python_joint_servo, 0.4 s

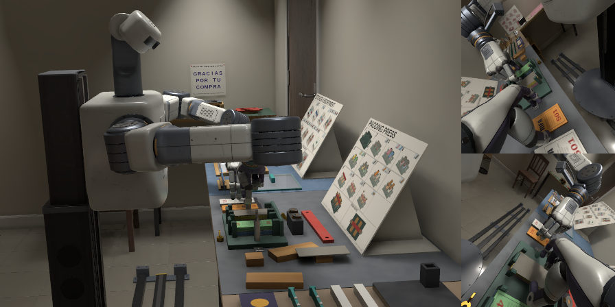R joints 97 32 -101 128 86 -43 7, 342 36 875, -1 1 -100, 0 100 1, 34, tips 15 13 109, 16 81 111, 6 43 74, -10 41 63, -21 39 57. L joints 90 80 -98 137 107 -54 -40, 325 195 859, -1 0 -100, -2 100 0, 59, tips 15 -10 124, 24 -83 125, 7 -84 125, -10 -40 66, -21 -39 59. Torso joints 589. Base. Camera 213 -1449 1328, 6 98 -21, 100 -7 -3
right.servo_j([1.694, 0.553, -1.767, 2.226, 1.506, -0.747, 0.126])
right.gripper.move(0.034)
right.move_thumb(0.015, 0.013, 0.109)
right.move_index(0.016, 0.081, 0.111)
right.move_middle(0.006, 0.043, 0.074)
right.move_ring(-0.010, 0.041, 0.063)
right.move_little(-0.021, 0.039, 0.057)
left.servo_j([1.568, 1.393, -1.708, 2.387, 1.874, -0.948, -0.701])
left.gripper.move(0.059)
left.move_thumb(0.015, -0.010, 0.124)
left.move_index(0.024, -0.083, 0.125)
left.move_middle(0.007, -0.084, 0.125)
left.move_ring(-0.010, -0.040, 0.066)
left.move_little(-0.021, -0.039, 0.059)
torso.move(0.589)
base.move(0.000, 0.000, 0.000)

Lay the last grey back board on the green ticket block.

right.servo_j([1.669, 0.816, -1.731, 2.175, 1.769, -0.827, -0.300])
right.move_thumb(0.016, 0.014, 0.109)
right.move_index(0.016, 0.081, 0.110)
right.move_ring(-0.010, 0.041, 0.065)
right.move_little(-0.021, 0.039, 0.059)
left.servo_j([1.513, 1.384, -1.740, 2.376, 1.815, -0.894, -0.720])
